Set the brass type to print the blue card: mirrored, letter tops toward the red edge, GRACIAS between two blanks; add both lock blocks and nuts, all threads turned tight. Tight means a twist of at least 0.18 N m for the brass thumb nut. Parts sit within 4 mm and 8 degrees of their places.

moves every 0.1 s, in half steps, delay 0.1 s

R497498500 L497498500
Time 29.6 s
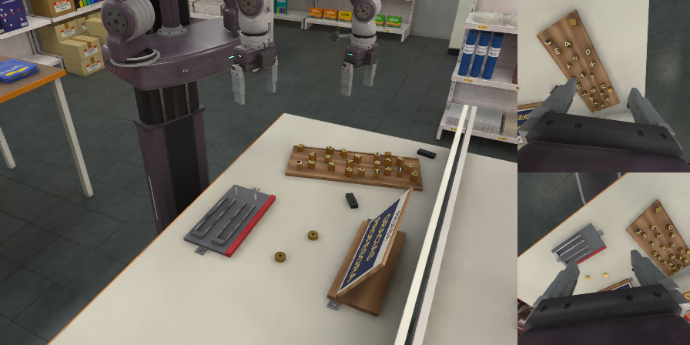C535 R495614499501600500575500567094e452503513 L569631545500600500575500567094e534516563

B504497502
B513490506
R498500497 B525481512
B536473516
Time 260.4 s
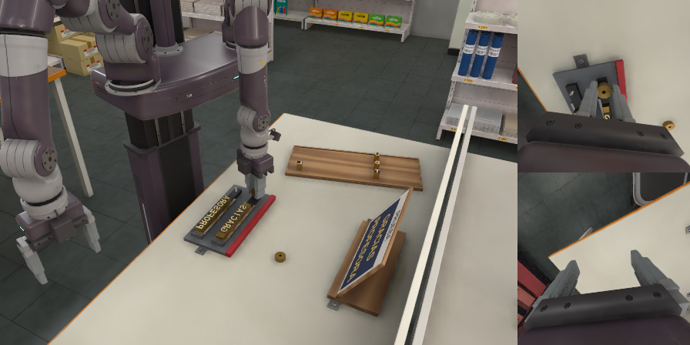C535 R408645386500600500568500573094e413528422 L493678480500600500561500420024e493551489

L499500503500536500500
L499500503500538500500
L501500502500562500500
L501500502498590501500
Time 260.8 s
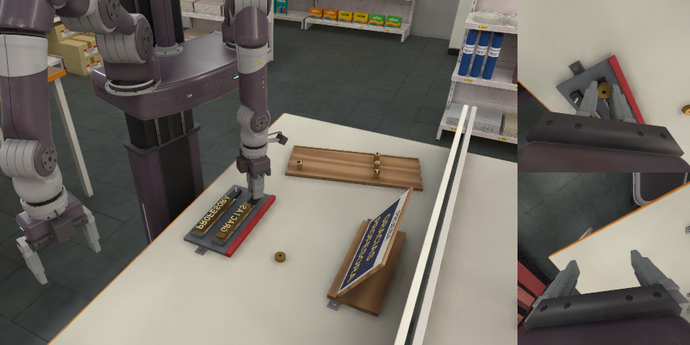C535 R408645386500600500568500573094e413528422 L493678480500600500528500404024e492551489

L499500503498604501500
L499500503500606500500
L499500503500606500500
L501502502500608500500
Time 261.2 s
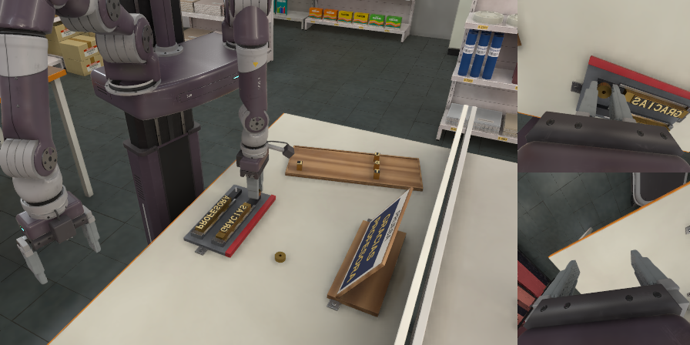C535 R408645386500600500568500573094e413528422 L493678480500600500450500413024e492551489

L501502502500606500500
L499502503500602500500
L499502503498568501500
hold
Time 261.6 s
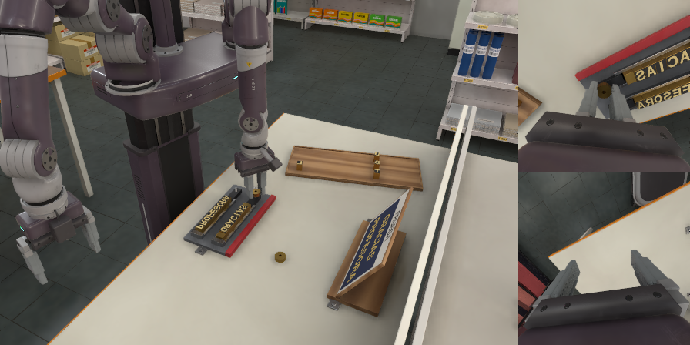C535 R408645386500600500568500573094e413528422 L493678480500600500406500467024e492551490

L500502504500502500500
hold
hold
L499498503500500500500
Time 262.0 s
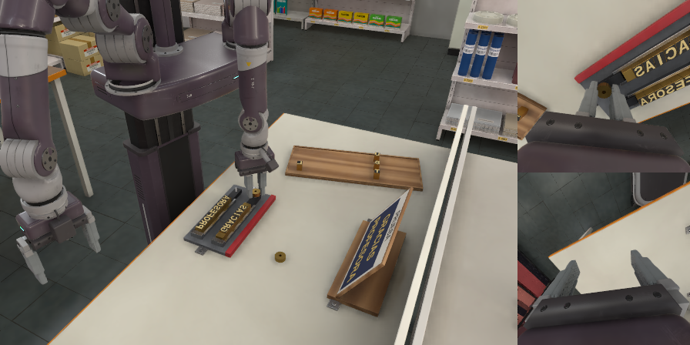C535 R408645386500600500568500573094e413528422 L493678480500600500406500467024e492551490

hold
hold
hold
L501500502500452500510
L502502503500406500500
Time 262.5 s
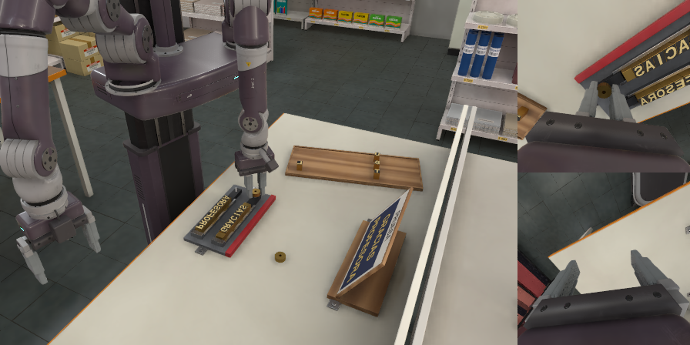C535 R408645386500600500568500573094e413528422 L493678480500600500407500463024e492551489

L500502504500392500500
L499500503499392498500
L499498503499392498500
L500498504500394500500
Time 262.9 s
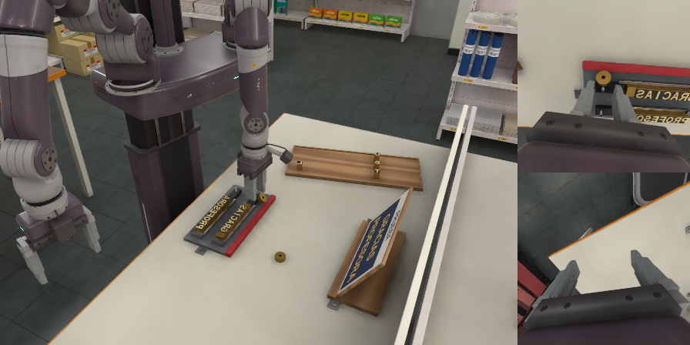C535 R408645386500600500568500573094e413528422 L493678480500600500473500404034e492552490

L500498504500392500500
L500500504500392500500
L499500503500392500500
L499498503500394500500
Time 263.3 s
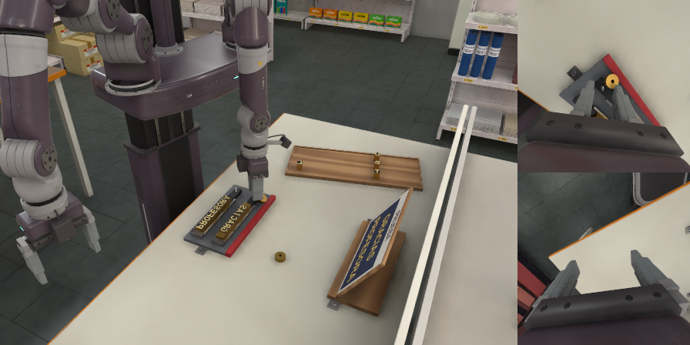C535 R408645386500600500568500573094e413528422 L493678480500600500543500410034e493552489

L500498504500394500500
L499498503500394500500
L499500503500392500500
L499500503499392498500
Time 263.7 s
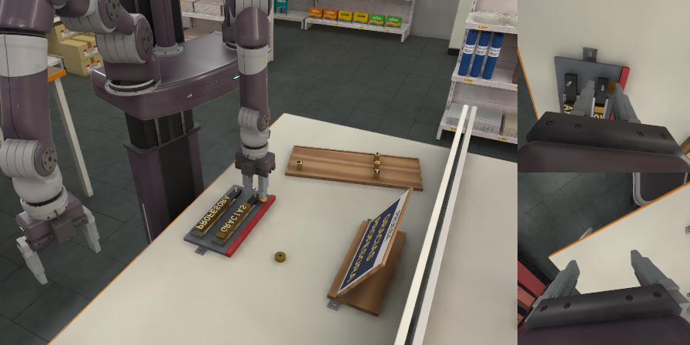C535 R408645386500600500568500573094e413528422 L493678480500600500595500470034e493551489

L500500504500392500500
L499498506500394500500
Re499502498 L500498504502394499500e497502507
Re499502498 L499498503500392500500e496504524
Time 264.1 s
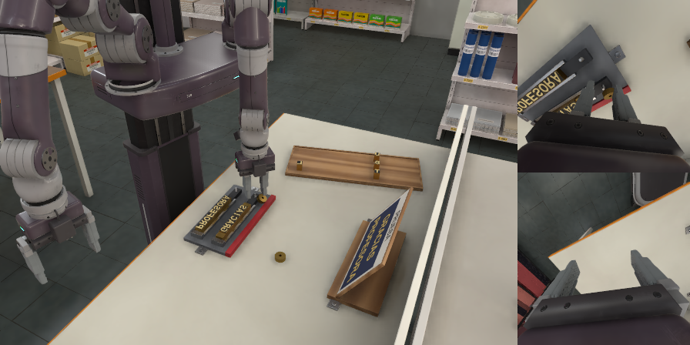C535 R408645386500600500568500573094e413528422 L493678480500600500581500558034e492552490

Re499502498 L499498503500392500500e497504525
L499498503500394500500e497502514
L501498502499394498500e498500504
L501500502499392498500
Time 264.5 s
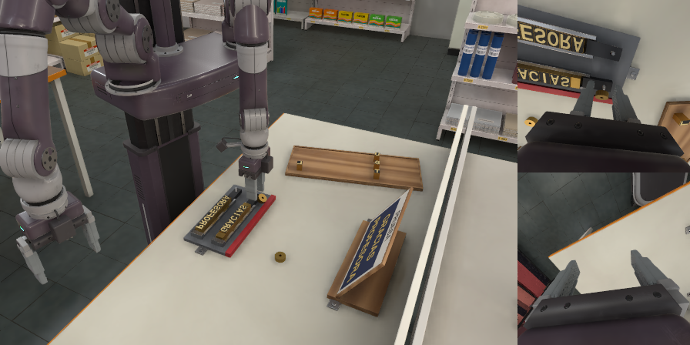C535 R408645386500600500568500573094e413528421 L493678480500600500523500597034e492552493

L498500501500392500500
L499498503500392500500
L499498503499392498500
L500500504502394499500
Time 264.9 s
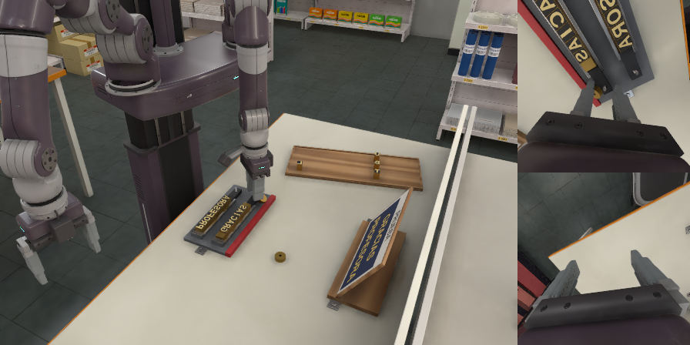C535 R408645386500600500568500573094e413528421 L493678480500600500444500583034e492552490

L499500503500392500500
L499498503499400498500
L499498503499438498500
L499498503500480500500
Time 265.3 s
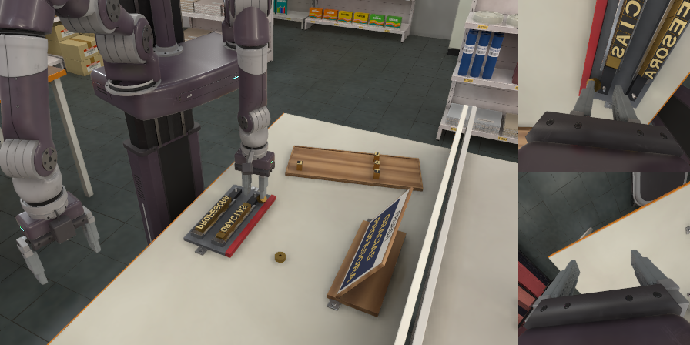C535 R408645386500600500568500573094e413528421 L493678480500600500403500522034e492552490

hold
hold
L500500504500508500483
L500500504500522500500
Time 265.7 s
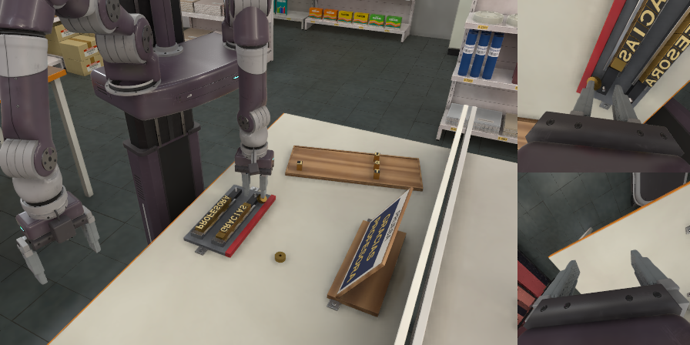C535 R408645386500600500568500573094e413528421 L493678480500600500402500519033e492551489

L498502508501556502500
L499502503498590501500
L499502503498606501500
L499502503500604500500
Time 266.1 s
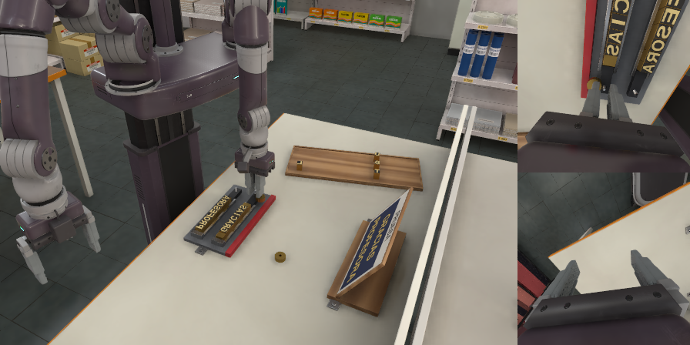C535 R408645386500600500568500573094e413528421 L493678480500600499422500563017e492551490

L501502502500580500500
L500502504501552502500
L500502504501538502500
L499502506500536500500
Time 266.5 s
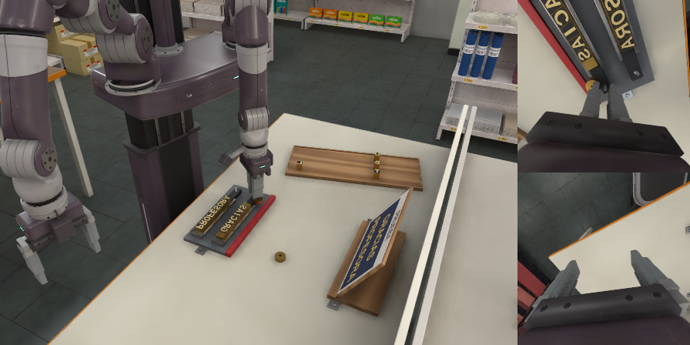C535 R408645386500600500568500573094e413528421 L493678480500600500465500594018e493551491

L498502504500536500500
L499498503500488500500
hold
hold
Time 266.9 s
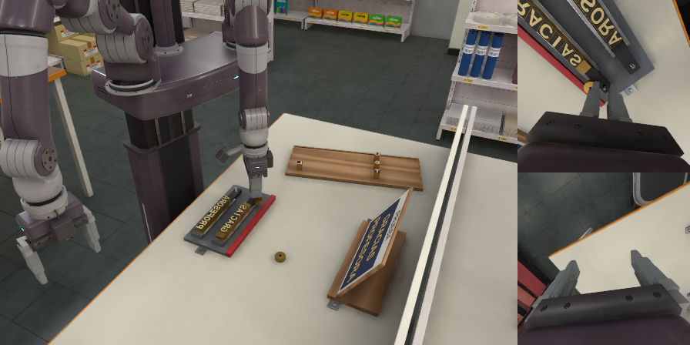C535 R407645386500600500568500573094e413528421 L493677480500600499471500596017e493551491

hold
hold
hold
hold
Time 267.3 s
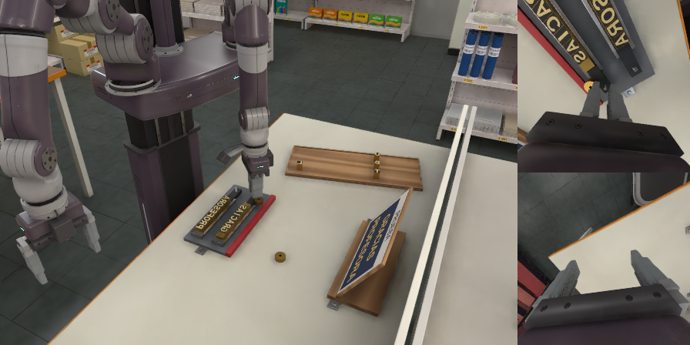C535 R408645386500600500568500573094e413528422 L493677480500600499470501595017e493551491

L499494503
L501490502501502502500
L503490498501510502500
L505492497500524500520
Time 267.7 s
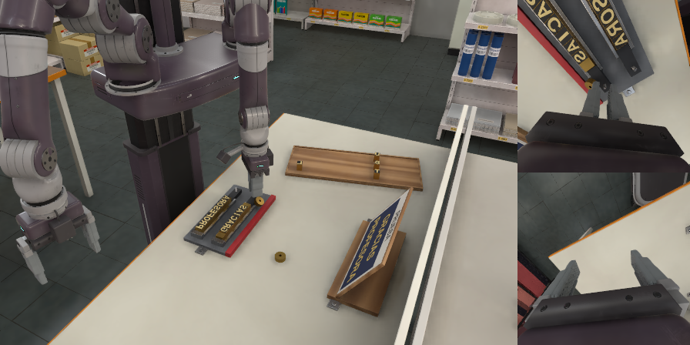C535 R408645386500600500568500573094e413528421 L493676480499600500471500596017e493550491

L511496491500550500500
L517498482500570500500
L519500481500574500500
L518498484498568501500
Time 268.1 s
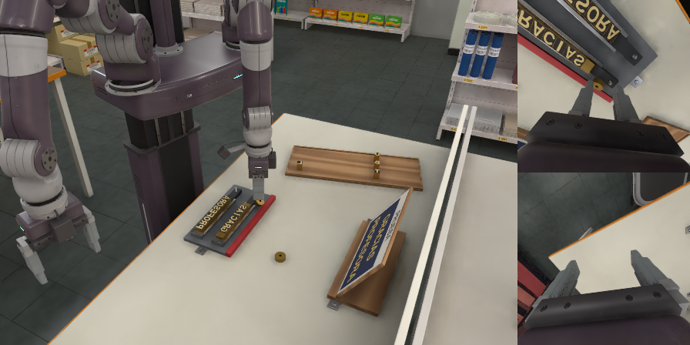C535 R408645386500600500568500573094e413528421 L496676476500600500511500599037e495550490

L513498490498548501500
L505498497500526500500
L502500499500510500500
L501500502
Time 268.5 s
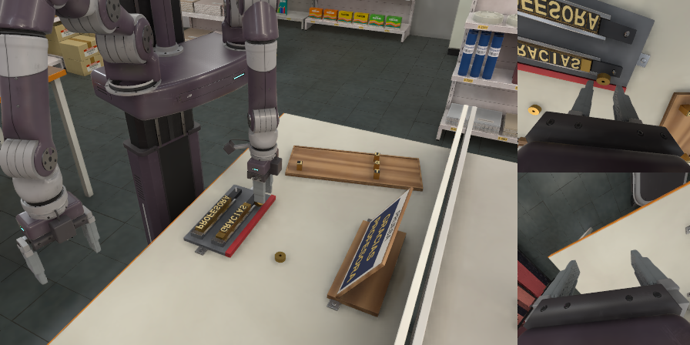C535 R408645386500600500568500573094e413528422 L498675474499600500541500591037e497550490

hold
hold
hold
L497502502499502498500
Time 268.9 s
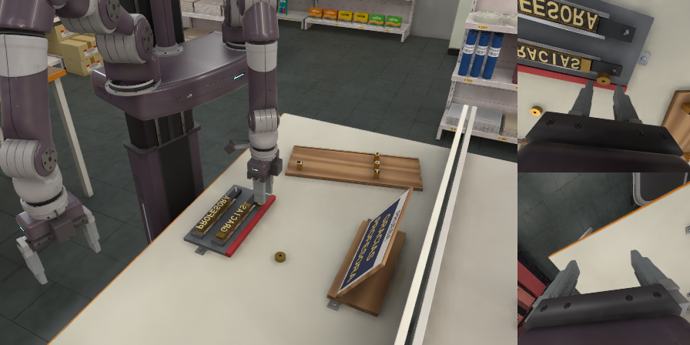C535 R408645386500600500568500573094e413528422 L498676474499600500542500591037e497550490

L494506501
L494508501500504500500
L496508500
L498510504
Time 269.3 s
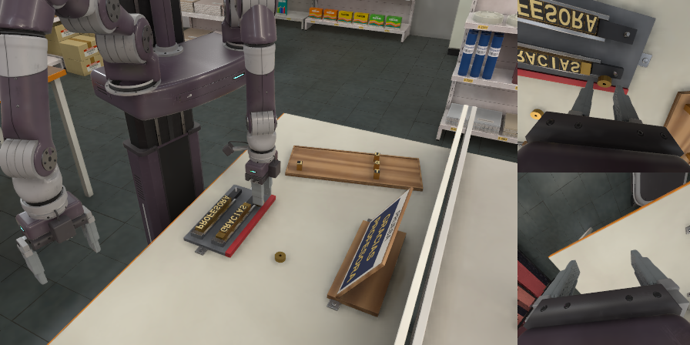C535 R408645386500600500568500573094e413528422 L497678474500600500544500590037e496552489

L499510503
L499510503
L499508503
hold
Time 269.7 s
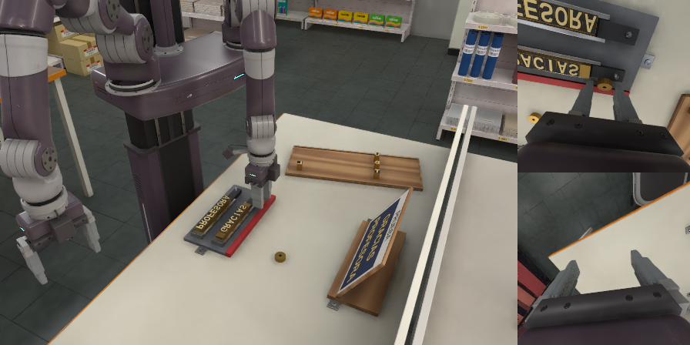C535 R408645386500600500568500573094e413528422 L497680474500600500544500590037e496555489

hold
L501498502499500498462
hold
hold
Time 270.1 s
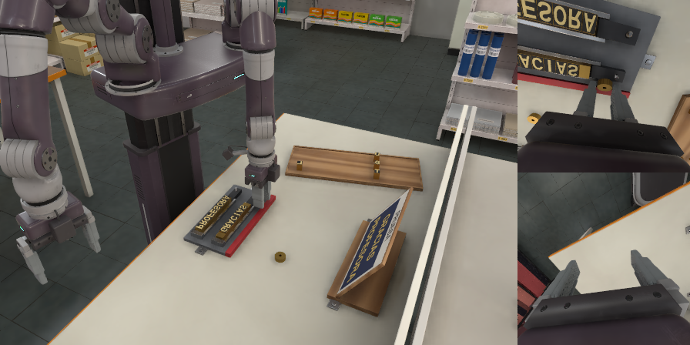C535 R408645386500600500568500573094e413528422 L497680474500600500544500590025e495555489

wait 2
L501496502
L504490502
L511488498
L519488493
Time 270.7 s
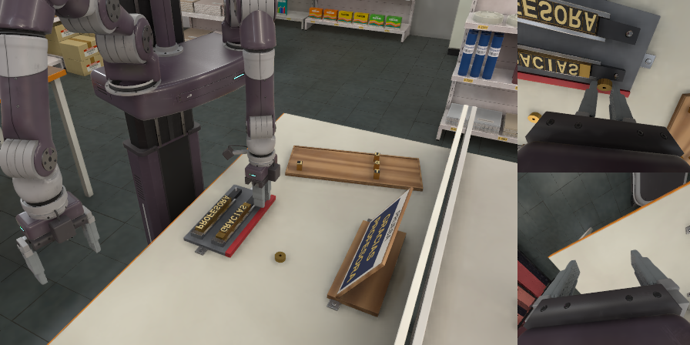C535 R408645386500600500568500573094e413528422 L498679473500600500544500590025e496553489

L529490487
L540496480
L541504482
L536508485
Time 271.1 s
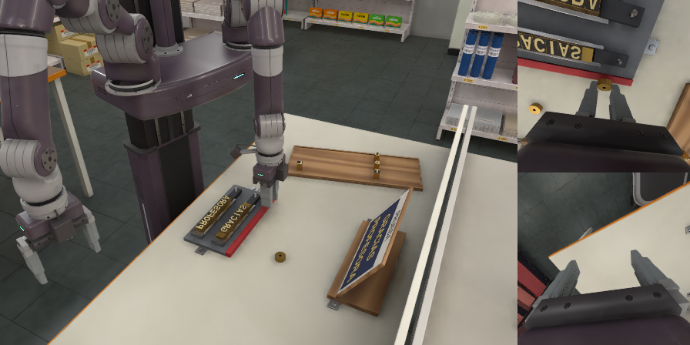C535 R408645386500600500568500573094e413528422 L505678470500600500544500590025e502554489

L525512491
L513514494
L506510499
hold
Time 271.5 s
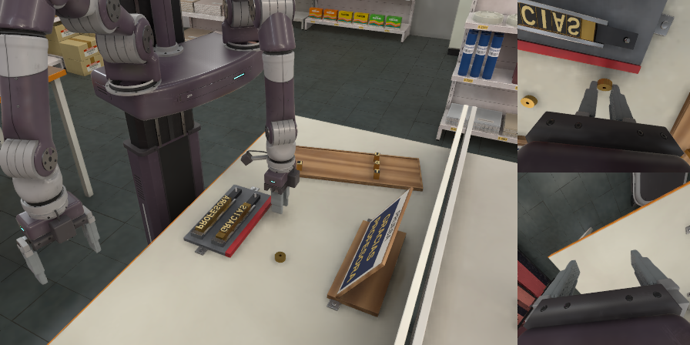C535 R408645386500600500568500573094e413528422 L509681468500600500544500590025e504557488

hold
hold
L499502503
L499506503
L499510503
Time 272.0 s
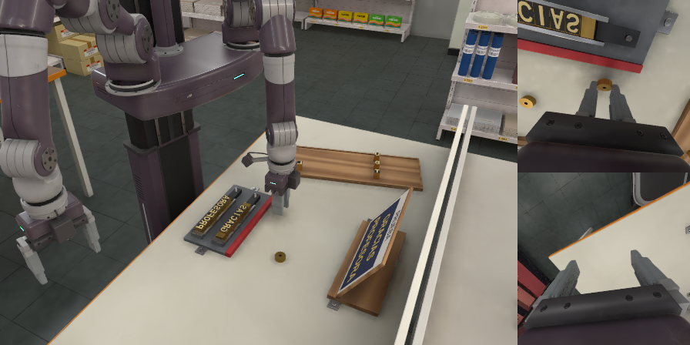C535 R408645386500600500568500573094e413528422 L509682468501600500544500590025e505558488

L499510503
L499498503
hold
hold
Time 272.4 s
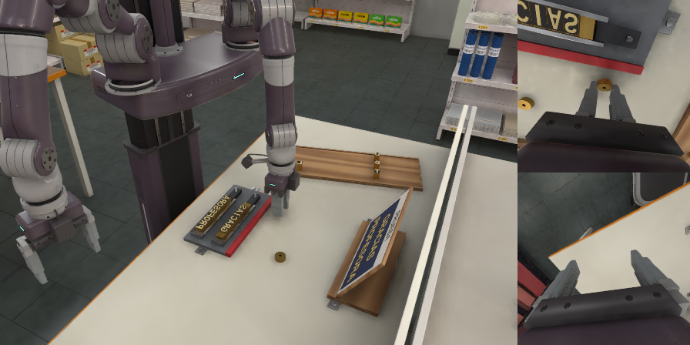C535 R408645386500600500568500573094e413528421 L509683468501600500544500590025e504559488

L501498502
hold
hold
L499498503500500500515
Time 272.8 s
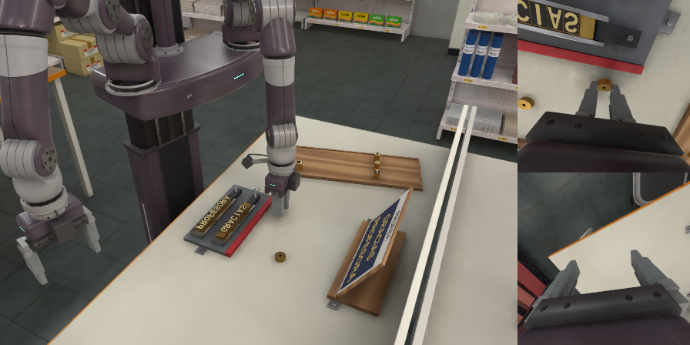C535 R408645386500600500568500573094e413528422 L509683468501600500544500590025e505559488

hold
hold
hold
hold
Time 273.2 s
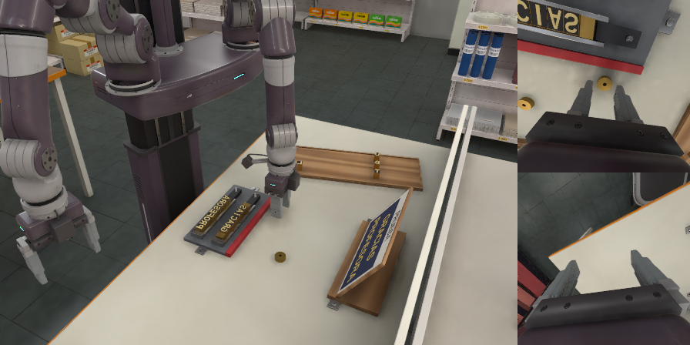C535 R408645386500600500568500573094e413528422 L509683468501600500544500590040e504559488

hold
L499500503
L496502505
L491504505499500503500
L490504506
L493504507
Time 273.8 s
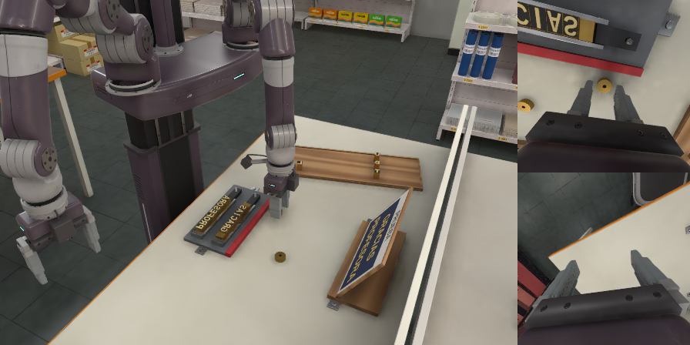C535 R408645386500600500568500573094e413528422 L508684468499600500544500590040e504559488

L494506506
L498508504
L499510503
L499510503
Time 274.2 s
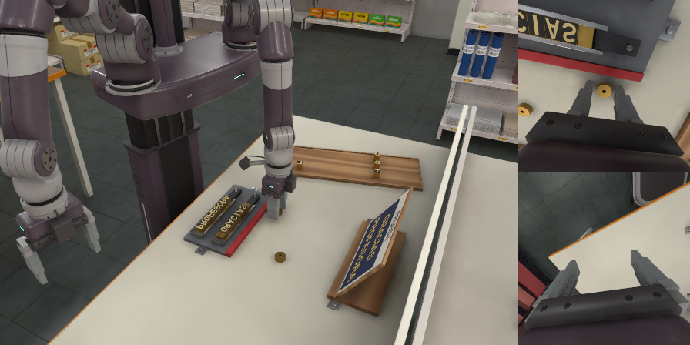C535 R408645386500600500568500573094e413528422 L507686469499600500544500590040e504561488

L499508503
L499498503
hold
hold
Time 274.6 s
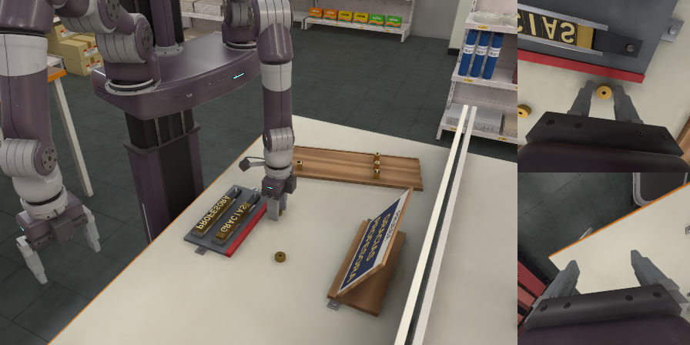C535 R408645386500600500568500573094e413528421 L507686469500600500544500590040e504561488

hold
hold
hold
hold
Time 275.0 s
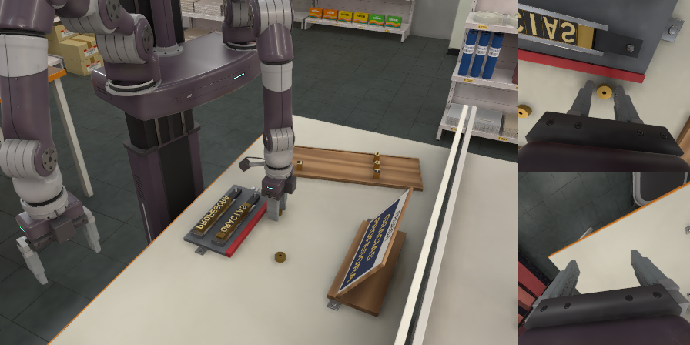C535 R408645386500600500568500573094e413528422 L507686469499600500544500590040e504561488

L501498502500502500460
hold
hold
hold
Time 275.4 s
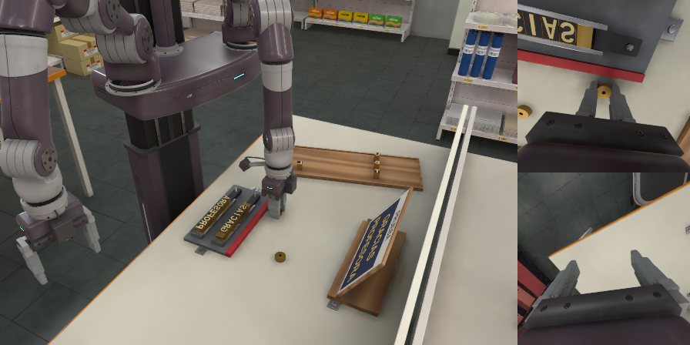C535 R408645386500600500568500573094e413528422 L507686468499600500544500590025e504561488

L499496503
L501486502
L501472502
L500460504
L500450504500498500500
